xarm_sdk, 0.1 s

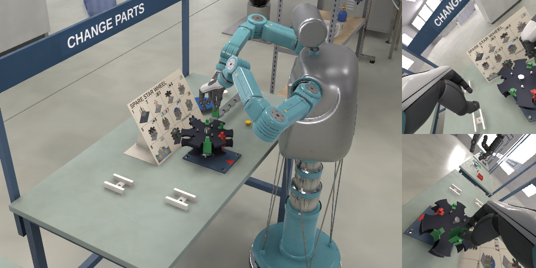R 432 65 239, -1 0 -100, 44 90 -1, 0, tips 15 36 124, 16 55 125, 7 45 63. L 401 301 346, 0 0 -100, -100 0 0, 14, tips 15 -27 124, 15 -67 125, 7 -44 74. Base. Camera -26 2002 1348, 22 -81 -54, -96 -27 1
right.set_servo_cartesian([431.5, 65.1, 239.3, -179.5, -0.5, 154.1])
right.set_gripper_position(0)
right.move_thumb(15.2, 36.4, 123.8)
right.move_index(16.5, 54.8, 125.3)
right.move_middle(6.7, 44.9, 62.6)
left.set_servo_cartesian([401.0, 300.5, 346.3, -179.8, 0.0, -90.0])
left.set_gripper_position(120)
left.move_thumb(14.9, -26.6, 124.3)
left.move_index(15.2, -66.8, 125.4)
left.move_middle(6.7, -43.5, 73.7)
base.move(0.0, 0.0, 0.0)

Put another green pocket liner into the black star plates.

right.set_servo_cartesian([454.2, 115.9, 242.5, -179.9, -0.1, 145.9])
right.move_thumb(18.5, 62.5, 112.0)
right.move_index(21.6, 27.3, 111.2)
left.set_servo_cartesian([400.5, 300.3, 345.9, -179.8, -0.1, -90.0])
left.move_thumb(14.9, -26.3, 124.7)
left.move_index(14.9, -67.0, 125.7)
left.move_middle(6.6, -43.6, 73.9)
base.move(0.0, 0.2, 0.0)
